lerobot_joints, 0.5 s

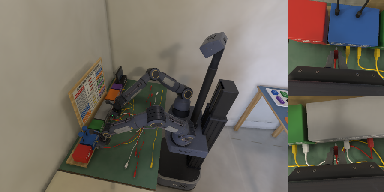R joints -26 64 13 65 -55 53 62, 619 89 49, 42 0 -91, -1 -100 0, 11. L joints 13 38 -1 83 -21 32 -3, 620 345 49, 42 0 -91, 0 -100 1, 11. Torso joints 398. Base. Camera 252 860 988, 11 -76 -65, -98 -18 4
{"right_j1.pos": -25.6, "right_j2.pos": 64.0, "right_j3.pos": 13.4, "right_j4.pos": 64.6, "right_j5.pos": -55.1, "right_j6.pos": 52.7, "right_j7.pos": 61.6, "right_grip.pos": 10, "left_j1.pos": 13.3, "left_j2.pos": 37.9, "left_j3.pos": -0.7, "left_j4.pos": 82.6, "left_j5.pos": -21.2, "left_j6.pos": 31.6, "left_j7.pos": -2.7, "left_grip.pos": 10, "t1.pos": 398.2, "forward.pos": 0.0, "left.pos": 0.0, "turn_left.pos": 0.0}

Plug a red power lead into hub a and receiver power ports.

{"right_j1.pos": -24.9, "right_j2.pos": 66.6, "right_j3.pos": 13.9, "right_j4.pos": 59.0, "right_j5.pos": -54.2, "right_j6.pos": 54.2, "right_j7.pos": 58.0, "right_grip.pos": 0, "left_j1.pos": 13.1, "left_j2.pos": 40.7, "left_j3.pos": -0.2, "left_j4.pos": 77.4, "left_j5.pos": -20.8, "left_j6.pos": 34.0, "left_j7.pos": -3.2, "left_grip.pos": 0, "t1.pos": 398.2, "forward.pos": -0.4, "left.pos": 0.0, "turn_left.pos": 0.0}
